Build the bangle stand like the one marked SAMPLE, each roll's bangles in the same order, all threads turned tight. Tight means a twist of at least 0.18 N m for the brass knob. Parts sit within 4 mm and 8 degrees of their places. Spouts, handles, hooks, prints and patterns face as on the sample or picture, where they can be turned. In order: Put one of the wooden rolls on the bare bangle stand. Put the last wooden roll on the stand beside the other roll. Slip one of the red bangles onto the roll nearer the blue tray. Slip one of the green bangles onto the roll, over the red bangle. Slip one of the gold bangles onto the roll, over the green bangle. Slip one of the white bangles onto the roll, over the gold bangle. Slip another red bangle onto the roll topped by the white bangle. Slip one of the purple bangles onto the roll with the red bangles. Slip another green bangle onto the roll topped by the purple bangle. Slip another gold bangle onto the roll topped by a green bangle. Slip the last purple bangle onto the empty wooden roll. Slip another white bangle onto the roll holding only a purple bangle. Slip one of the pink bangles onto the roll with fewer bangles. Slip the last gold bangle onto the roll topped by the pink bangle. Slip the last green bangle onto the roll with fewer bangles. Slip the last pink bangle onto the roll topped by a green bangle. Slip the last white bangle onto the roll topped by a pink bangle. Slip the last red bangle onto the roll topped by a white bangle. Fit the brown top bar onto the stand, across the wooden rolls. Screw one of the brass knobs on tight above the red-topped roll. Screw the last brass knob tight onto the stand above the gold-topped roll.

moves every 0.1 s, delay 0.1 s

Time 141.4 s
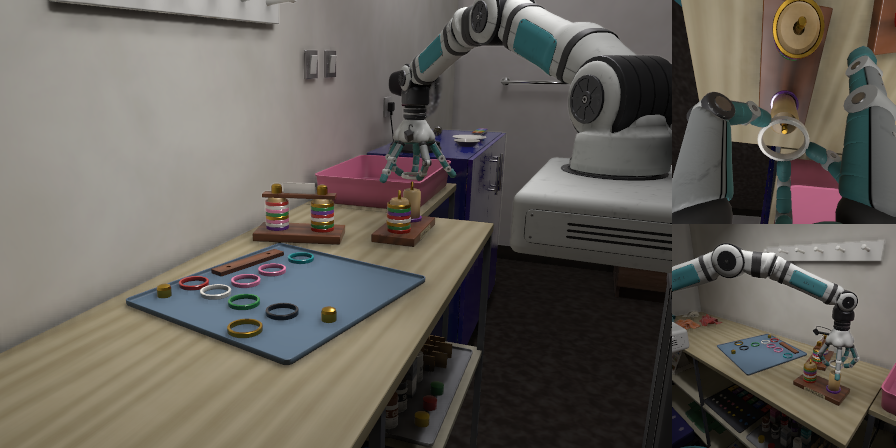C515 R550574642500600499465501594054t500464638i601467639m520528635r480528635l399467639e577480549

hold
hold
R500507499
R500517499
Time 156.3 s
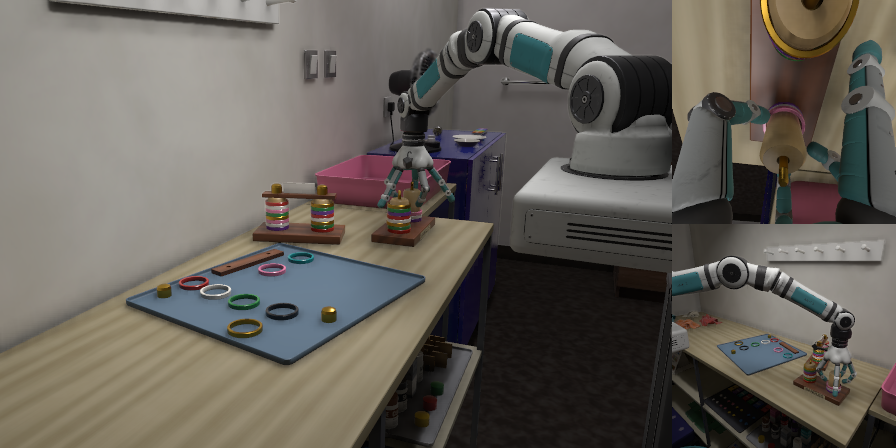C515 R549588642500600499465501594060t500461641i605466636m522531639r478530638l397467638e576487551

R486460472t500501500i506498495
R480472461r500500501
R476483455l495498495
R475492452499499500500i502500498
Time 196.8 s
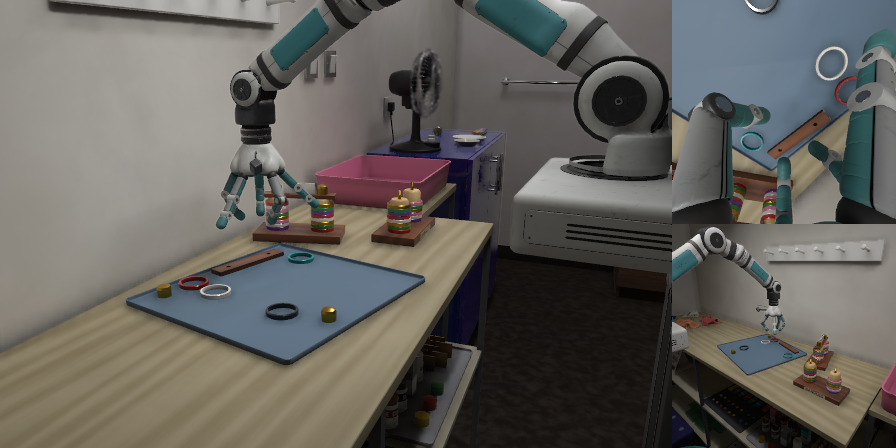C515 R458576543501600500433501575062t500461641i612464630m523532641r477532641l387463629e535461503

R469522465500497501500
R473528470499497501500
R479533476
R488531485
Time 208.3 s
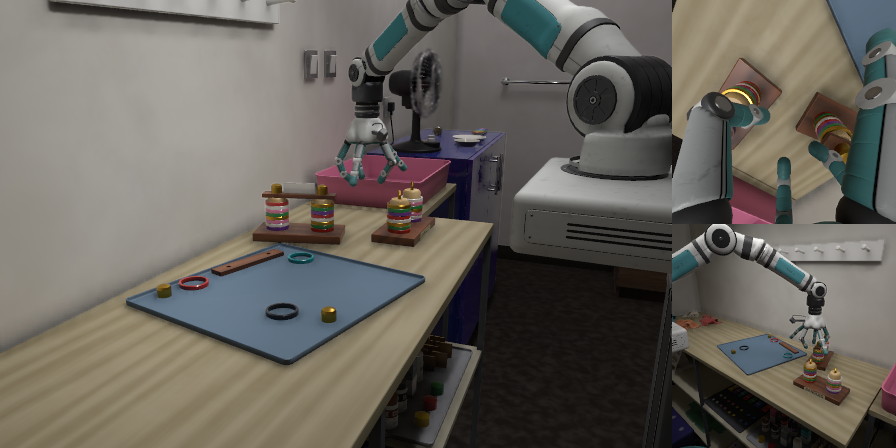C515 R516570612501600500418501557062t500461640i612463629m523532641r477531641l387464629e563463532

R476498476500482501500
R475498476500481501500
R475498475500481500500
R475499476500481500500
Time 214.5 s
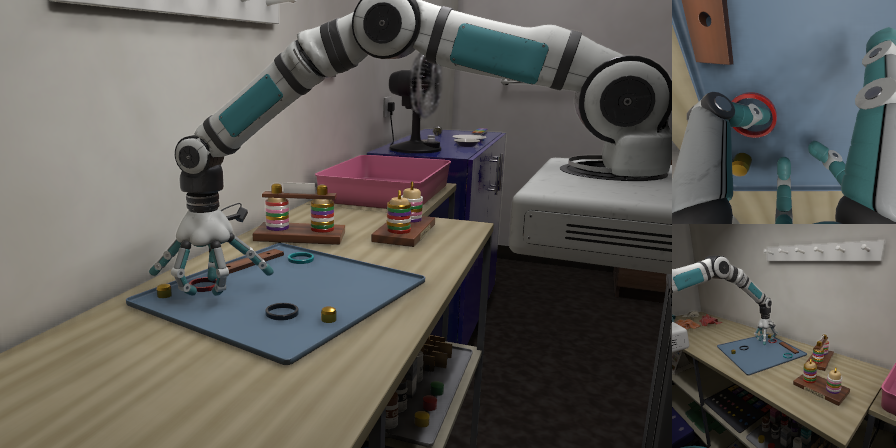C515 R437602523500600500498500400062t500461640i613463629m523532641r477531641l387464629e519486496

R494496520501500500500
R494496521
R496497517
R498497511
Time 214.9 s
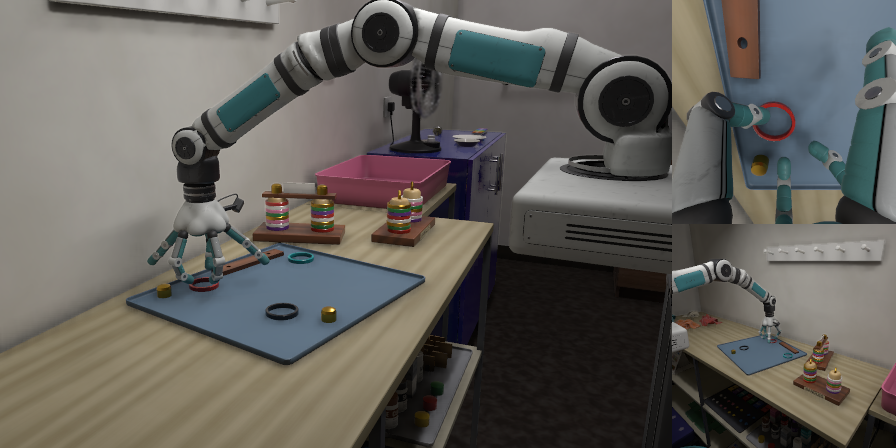C515 R434600530500600501498501400062t500461640i613463629m523532641r477531641l387464629e519490499

hold
hold
hold
R499505502
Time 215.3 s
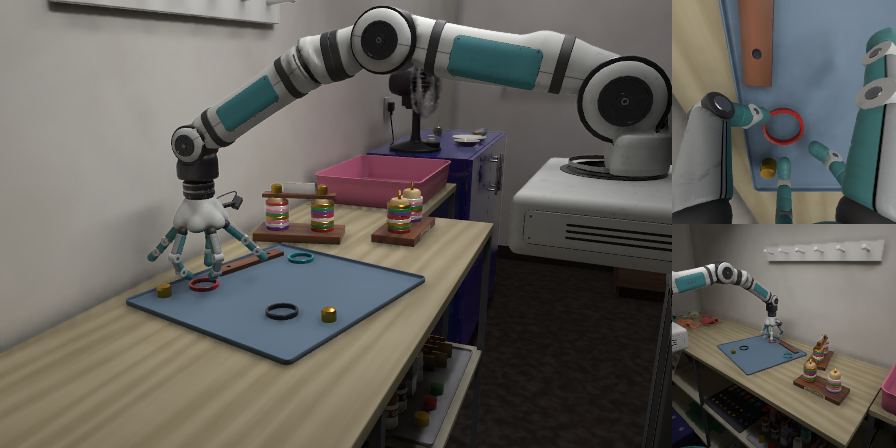C515 R433599533500600501498501400062t500461640i613463629m523532641r477531641l387464629e519492500

R498510503
R499513502
R501511501
R502510500
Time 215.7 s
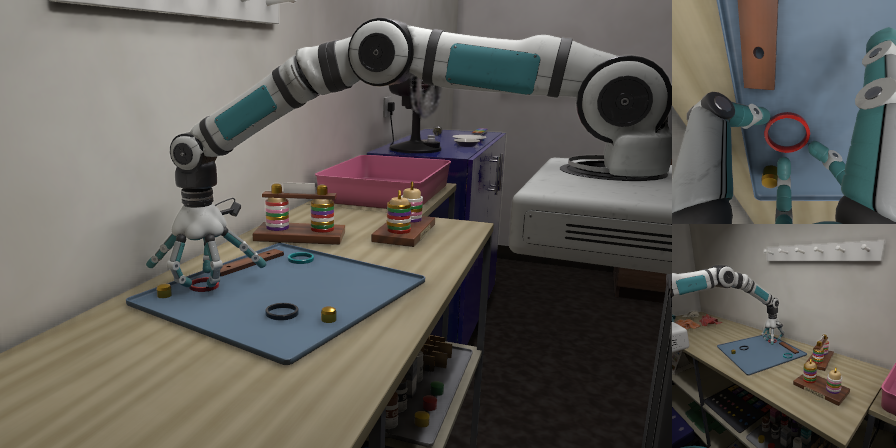C515 R432604534500600501498501400062t500461640i613463629m523532641r477531641l387464629e518496500

R501508500
R501504500
hold
Rr499501501
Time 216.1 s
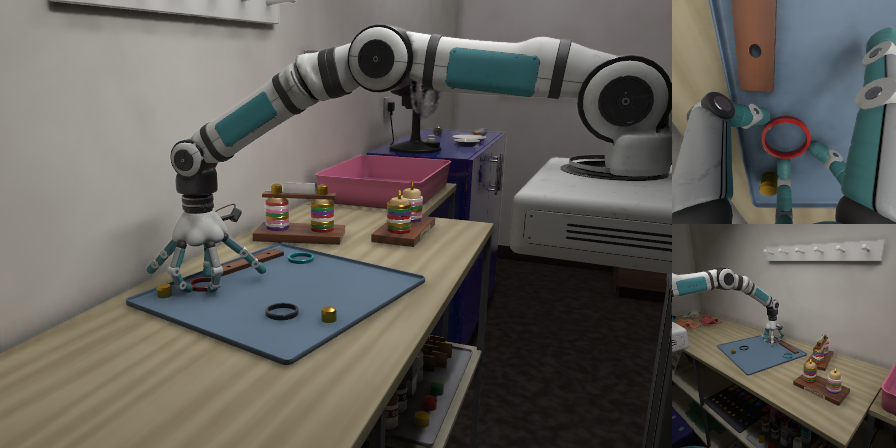C515 R432606534500600501498501400061t500461640i613463629m524532640r478531640l387464629e518499500

R502502501500500500500m499500501
hold
Rt500502498m498498498r500499498
R502504500t500506494m496495494r502496494
R502505500t500508493m494492493r505493493
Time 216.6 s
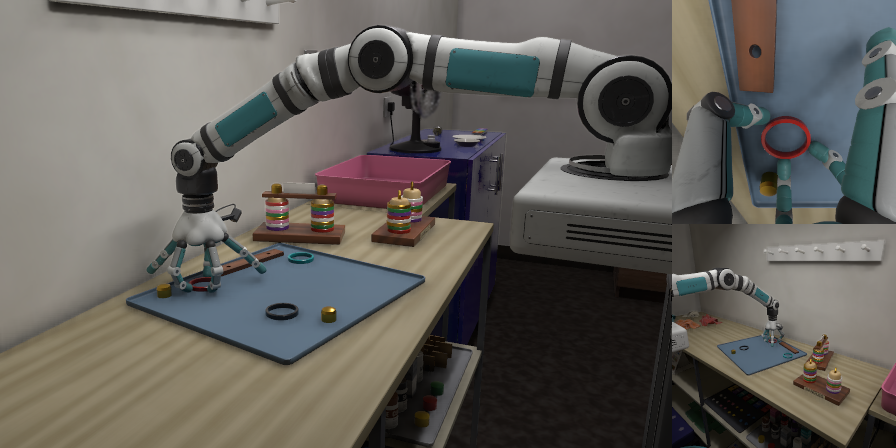C515 R432606534500600501499501400061t500462640i613463629m523532640r478531640l387464629e518499501

R501504501t500503497m497495495r503496495
R501503500t500501502i499500501m499499501r501500501
Ri495502504r501499502l503501503
Rt500501503i494502505l505501504
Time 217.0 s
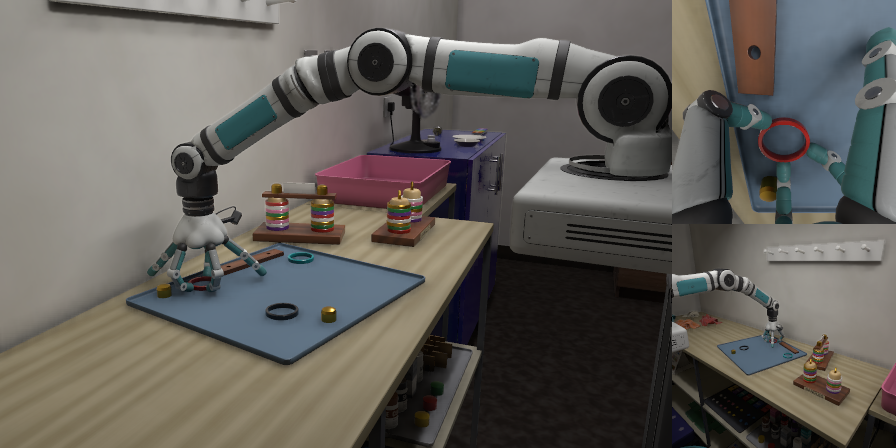C515 R432608534500600501498501400055t500465635i613463629m521529635r479528635l387464629e518500501

R502499499i494502505l505501504
R502494499i496501504l504501503
R502484500i495502504l505502504
R503472501t500504497i494502504m498497497r502498497l506502504
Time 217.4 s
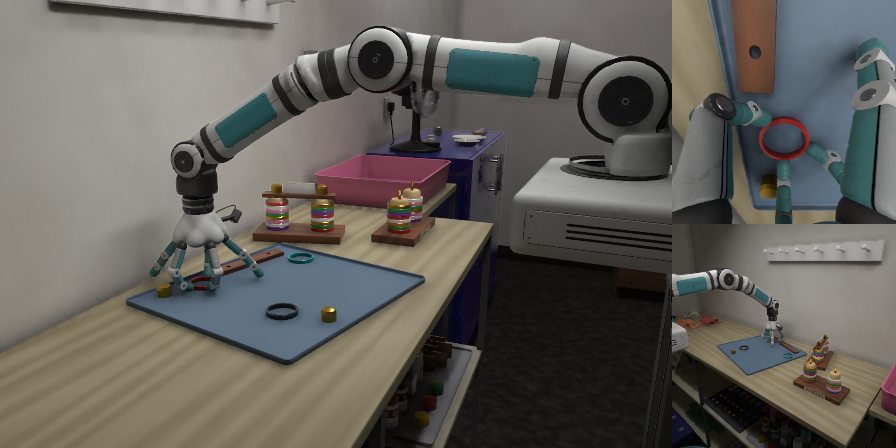C515 R432607534500600501498501400055t500464639i606465635m521529637r479528638l393465634e518499500

R509460507i497501502
R516454513i497501502m499497498l504501503
R523455521500501500500r501498499
R529461526500502500500
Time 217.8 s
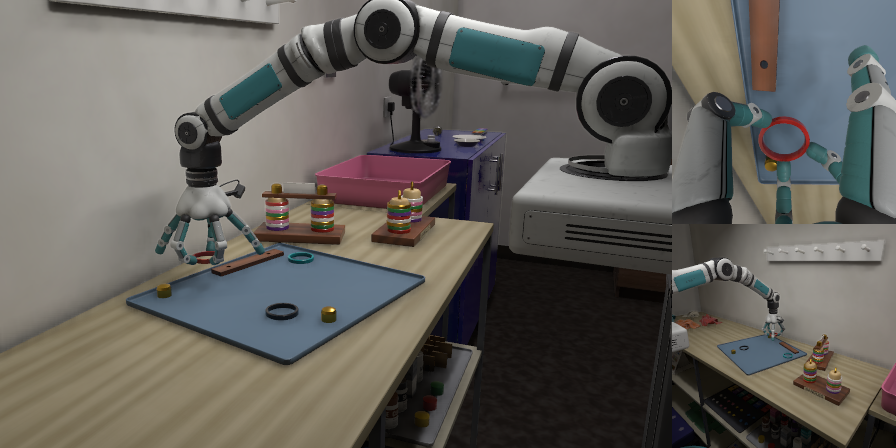C515 R435592537500600501498501400054t500465637i601467638m521528636r479528636l399467638e521486501

R534468531499502500500
R537473533499502499500
R538478535500502499500
R539481535500502500500
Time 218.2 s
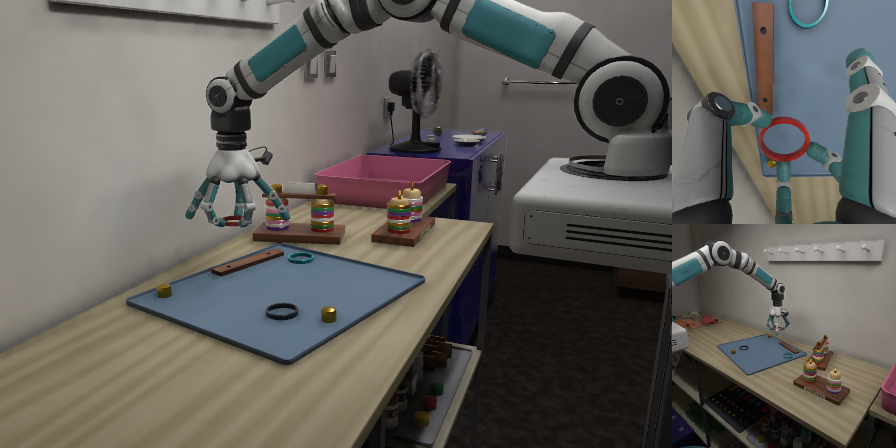C515 R449577549500600501495501400055t500464637i600468639m521528636r479528636l400467640e531470506

R540484536500503500500
R540486536500503499500
R540488536500502499500
R540489537500502500500
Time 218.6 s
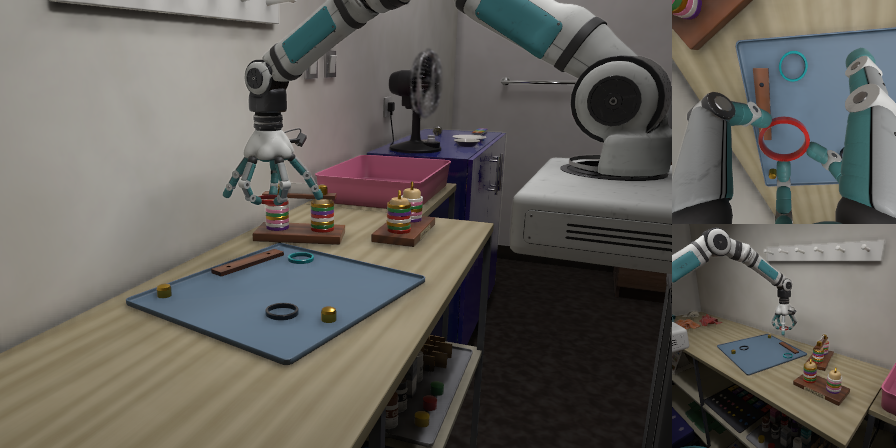C515 R466570564500600501492501400055t500464637i600468639m521528636r479528636l400467640e540462511

R541490537500503500500
R541492537
R541493537500502499500
R540494537501503500500
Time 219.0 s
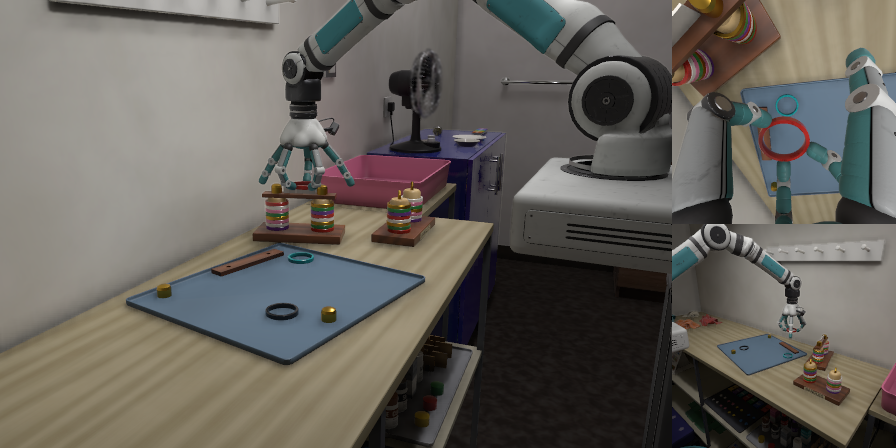C515 R483567580500600500488500401055t500464637i600468639m521528636r479528636l400467640e549458517

R540494537501503500500
R541495537500502500500
R541496537500502500500
R541497537500503500500
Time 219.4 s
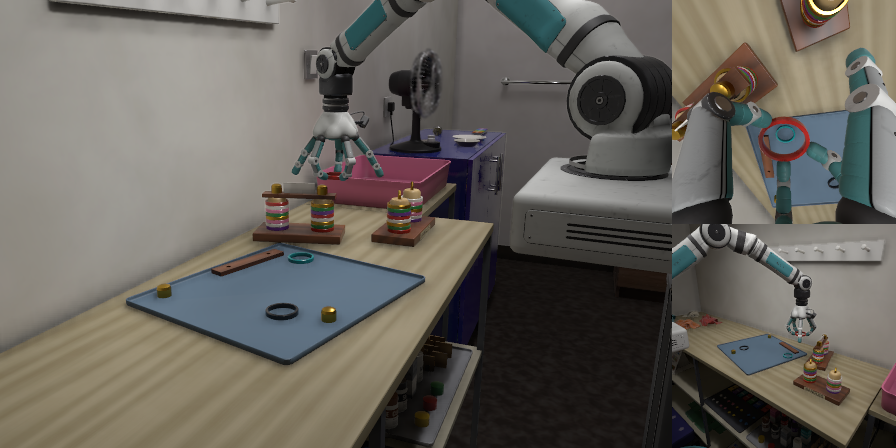C515 R501564597500600501485500401055t500464637i600468639m521528636r479528636l400467640e557457524

R541497536501503499500
R541498536501502499500
R540498536500502500500
R540498537500503500500
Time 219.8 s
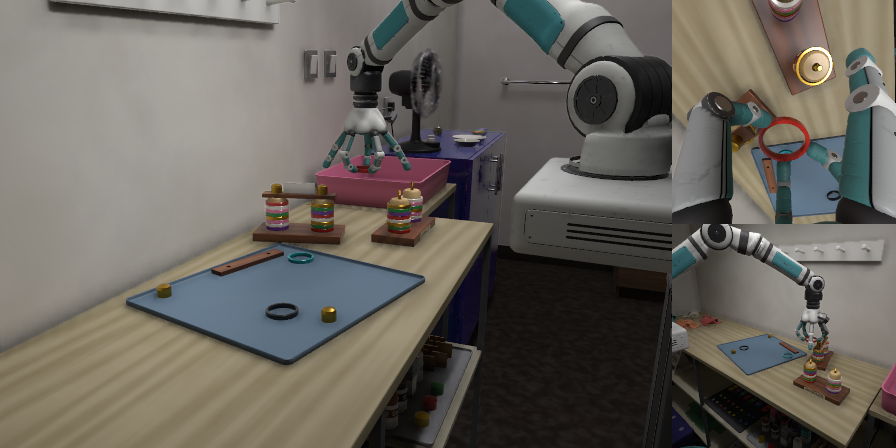C515 R518564613500600501481501402055t500464637i600468639m521528636r479528636l400467640e565459531

R541499537
R541500536501502500500
R540504535
R538508534
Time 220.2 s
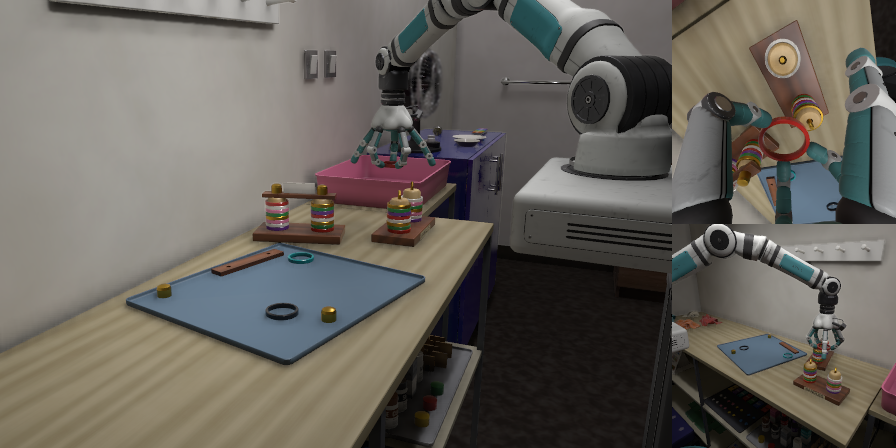C515 R536564629500600500478500403055t500464637i600468639m521528636r479528636l400467640e572466539

R531514527500501500500
R521519518
R510517509
R504512502
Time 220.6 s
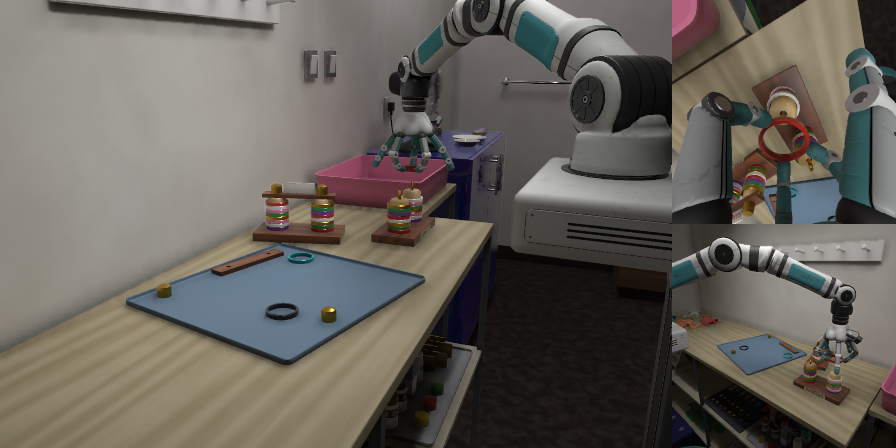C515 R549570641500600500477500403055t500464637i600468639m521528636r479528636l400467640e577477547

R501505499
hold
hold
hold
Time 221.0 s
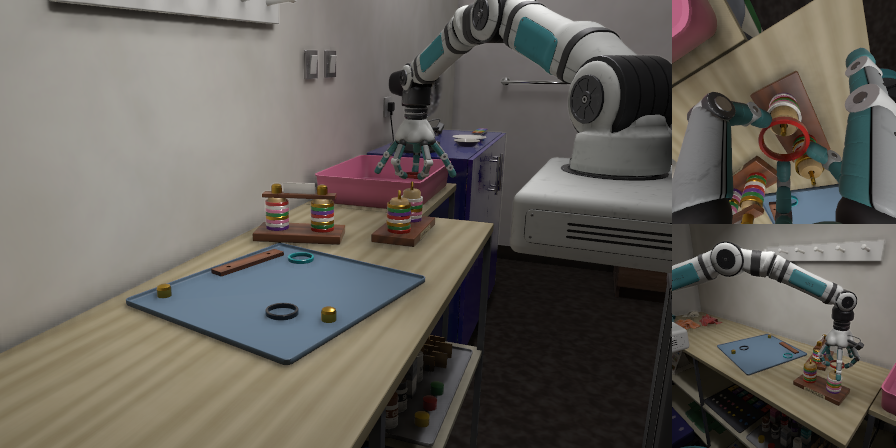C515 R550573642500600501476500403055t500464637i600468639m521528636r479528636l400467640e577479548

hold
R500499498
R499499497
R499498497
Rm498498500
hold
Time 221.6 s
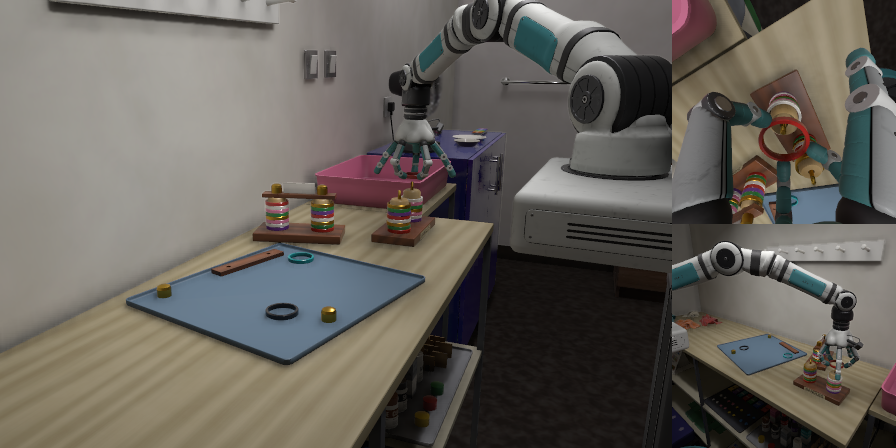C515 R550573642500600501476500403055t500464637i600468639m521528636r479528636l400467640e577478548

hold
hold
hold
R500499498
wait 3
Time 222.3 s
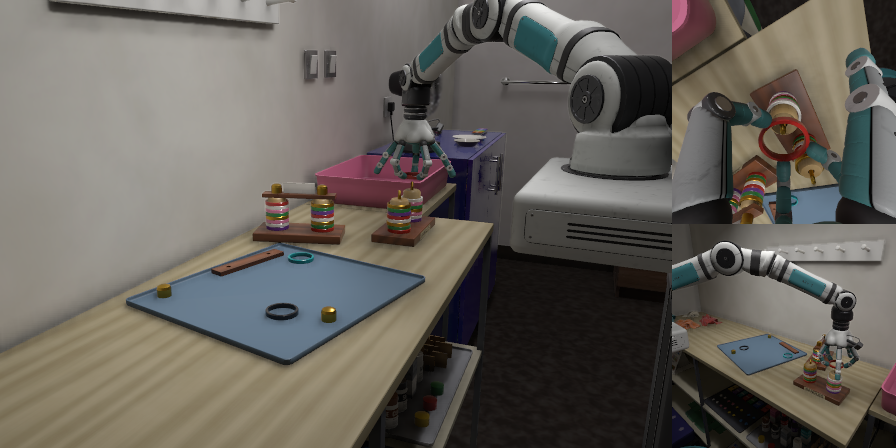C515 R550574641500600500476500403055t500465637i600468639m521529637r479528636l400467640e577478548

R500508499
R499517498
R499524498
R500524498
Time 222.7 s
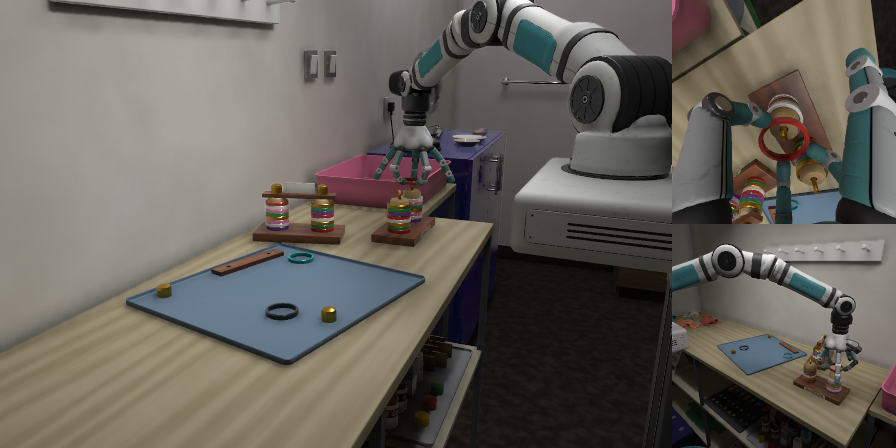C515 R549579641500600500476500403055t500465637i600468639m521529637r479528636l400467640e577480549

R501519498
R501512498501500500500
hold
R500500499
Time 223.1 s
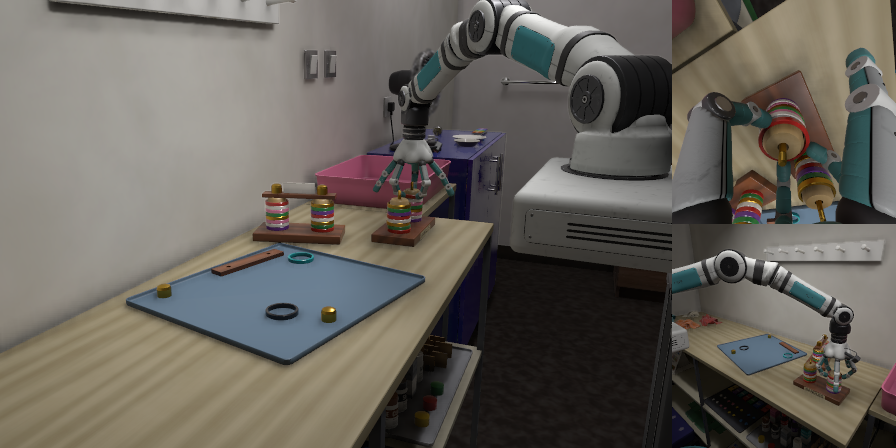C515 R549586641500600501476501403055t500465637i600468639m521529637r479528636l400467640e576484550

hold
hold
Rt500504498m499498499r501499500
Rt500497503i502499499m502502503r499503503l498499498
Rt500478511i506498495m513518511r487519512l493498495
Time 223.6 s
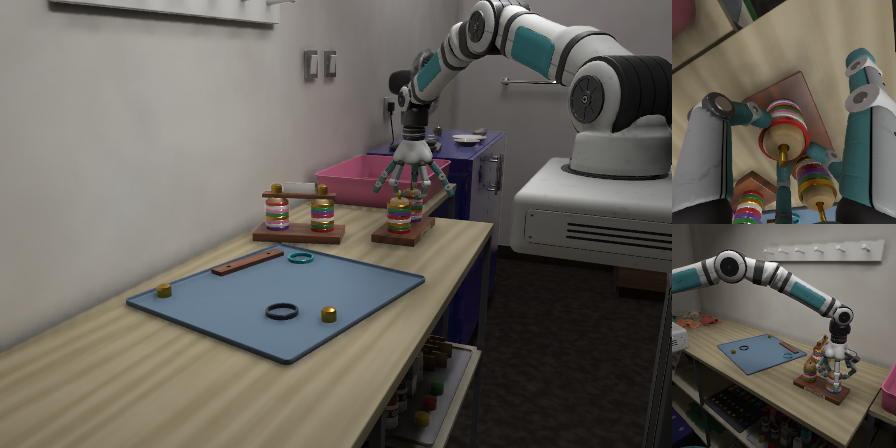C515 R549586641500600501476501403055t500465637i600468639m521529637r479528636l400467640e576484550

Rt500461512i510497492m524533512r475534512l489497492
Rt500456505i511497491m525534506r475535506l490497491
Ri507498494m519527499r483523500l493498494
Ri504499497m510514497r492511498
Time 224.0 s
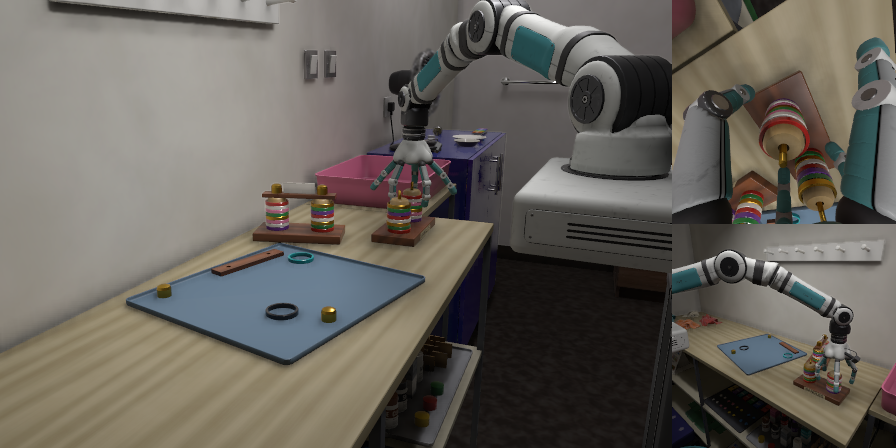C515 R549586641500600501476501403130t500427650i609465632m543558650r457559649l391465633e576484550

Rt500494499r495507498
Rt500495499
hold
R501497499t500504500m499499500r501499500
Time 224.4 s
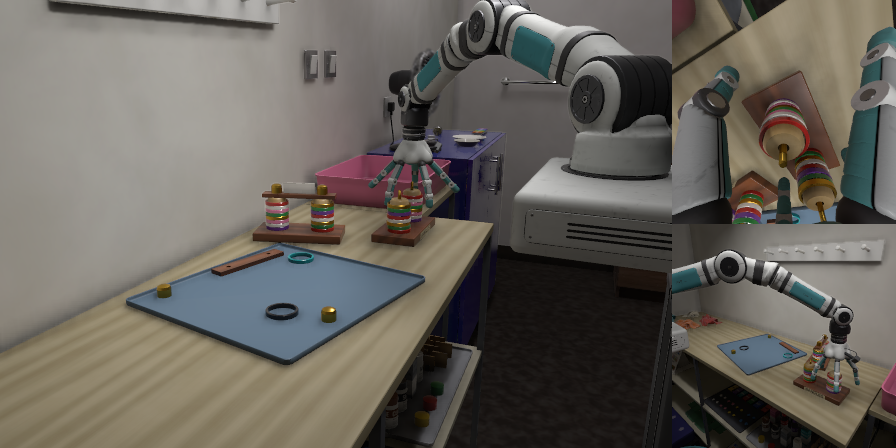C515 R549586641500600501476501403158t500411647i613464629m552572647r448572647l387463629e576484550

R501487499499500500500t500511500m497496500r503496500
R499475497t500512500m495494500r505493500
R490465491500502500500t500509499m495493499r506492499
R479461483500505500500t500506499m494492499r506492499
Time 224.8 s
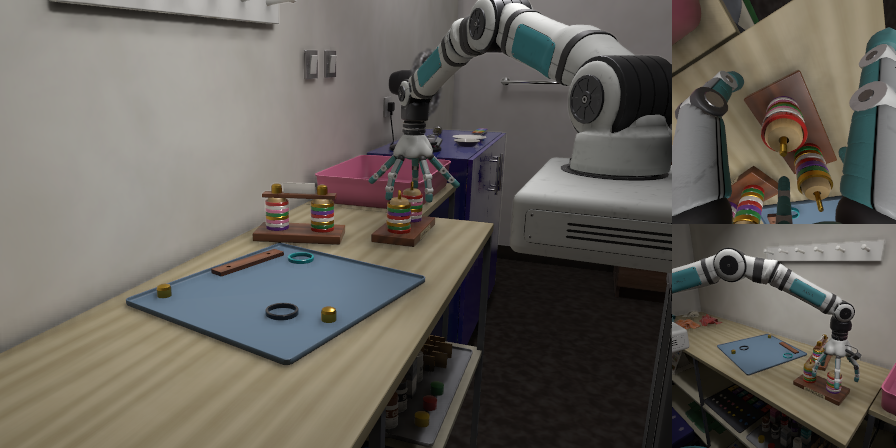C515 R549581641500600500476500403149t500420647i613464629m549568647r451568647l387463629e576482549

R470467476500510500500t500505500m494492500r506492500
R466477472499514500500t500505500m494492500r506492500
R468485473499517500500t500505500m494491500r506491500
R470490476500518500500t500506500m494491500r506491500
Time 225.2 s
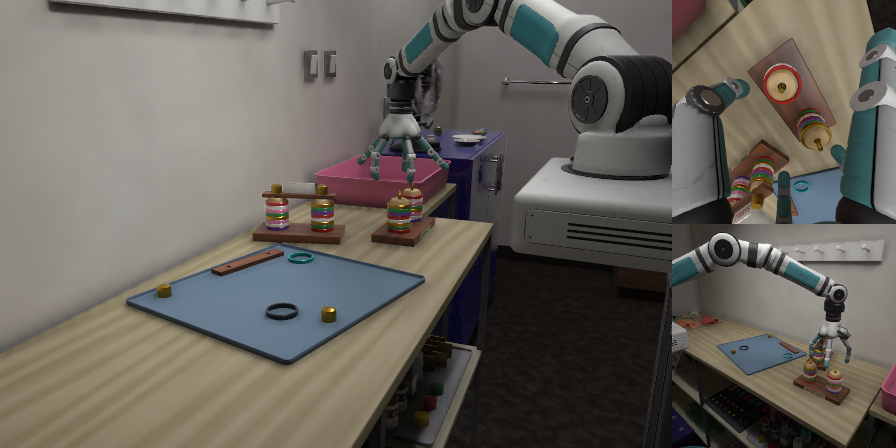C515 R537568632500600500463500407127t500428647i613464629m542558647r458557647l387463629e572471542

R471493477500518500500t500507500m493491500r506491500
R471494476500518500500t500507500m493491500r507491500
R472495476500519500500t500508500m493491500r507491500
R471495476500519501500t500508500m493491500r507491500
